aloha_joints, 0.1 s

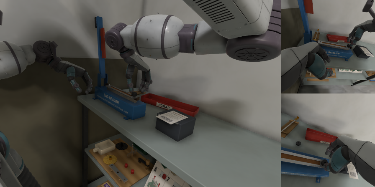R joints 82 19 -99 124 35 -107 119, 474 90 140, 0 0 -100, 96 -28 0, 34, tips 20 31 153, 34 85 155, 9 85 154. L joints -32 15 30 140 66 -66 18, 293 272 107, 6 -71 -70, -98 -19 11, 30, tips 21 -33 153, 30 -83 155, 6 -83 155. Torso joints 554. Base. Camera -27 -439 334, 68 68 -29, 72 -68 10
[-0.559, 0.254, 0.526, 2.443, 1.152, -1.146, 0.319, 0.25, 0.021, -0.033, 0.153, 0.030, -0.083, 0.155, 0.006, -0.083, 0.155, 1.424, 0.323, -1.729, 2.160, 0.614, -1.871, 2.077, 0.28, 0.020, 0.031, 0.153, 0.034, 0.085, 0.155, 0.009, 0.085, 0.154, 0.554, 0.000, 0.000, 0.000]

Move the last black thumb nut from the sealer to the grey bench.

[-0.559, 0.253, 0.523, 2.445, 1.149, -1.146, 0.320, 0.26, 0.022, -0.033, 0.153, 0.030, -0.083, 0.155, 0.006, -0.083, 0.155, 1.428, 0.279, -1.746, 2.147, 0.650, -1.925, 2.172, 0.28, 0.020, 0.031, 0.153, 0.034, 0.085, 0.155, 0.009, 0.085, 0.154, 0.555, 0.000, 0.000, 0.000]
